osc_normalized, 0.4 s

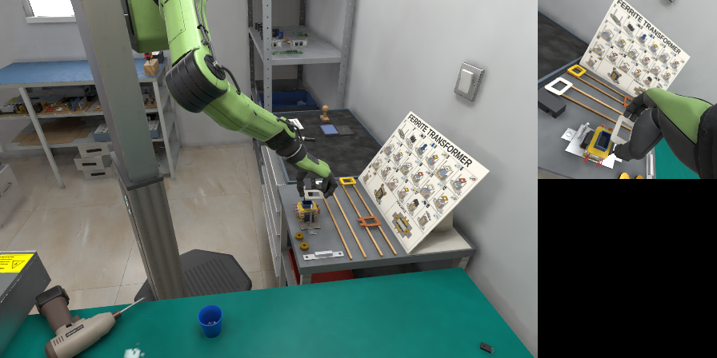R 280 -459 961, 0 -1 -100, 85 -53 1, 52, tips 15 13 124, 24 80 126, 6 80 125, -10 38 62. Base. Camera -253 -1058 1519, 45 71 -54, 84 -54 -1

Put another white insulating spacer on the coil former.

[-0.002, 0.117, -0.152, -0.010, -0.016, 0.143, 0.23, 0.000, 0.000, 0.000, 0.000, 0.000, 0.000, 0.000, 0.000, 0.000, 0.000, 0.000, 0.000, 0.000, 0.000, 0.000]
